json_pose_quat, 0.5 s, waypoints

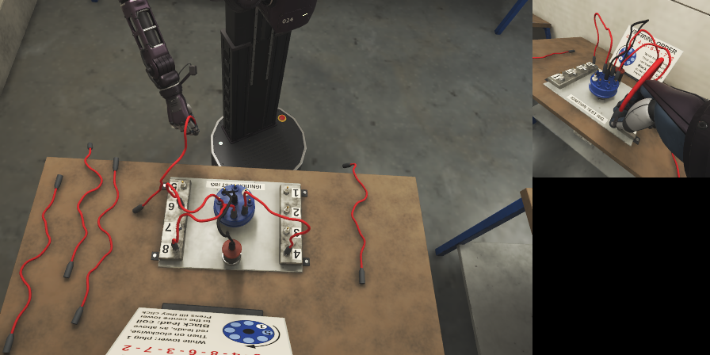R 271 -423 1041, 19 32 -93, 93 -35 6, 9, tips 12 29 105, 18 51 108, 2 51 107, -8 34 56, -18 33 50. Base. Camera 921 -623 2069, -35 27 -90, 47 88 8
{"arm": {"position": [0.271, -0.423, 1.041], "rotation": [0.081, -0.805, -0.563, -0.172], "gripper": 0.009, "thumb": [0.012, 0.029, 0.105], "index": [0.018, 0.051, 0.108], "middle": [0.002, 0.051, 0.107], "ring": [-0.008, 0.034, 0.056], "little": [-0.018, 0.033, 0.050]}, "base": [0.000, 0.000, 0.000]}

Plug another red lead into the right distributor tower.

{"arm": {"position": [0.272, -0.422, 1.040], "rotation": [0.079, -0.804, -0.563, -0.172], "gripper": 0.000, "thumb": [0.012, 0.053, 0.096], "index": [0.017, 0.040, 0.104], "middle": [0.004, 0.038, 0.102], "ring": [-0.008, 0.034, 0.055]}, "base": [-0.001, -0.001, 0.005]}
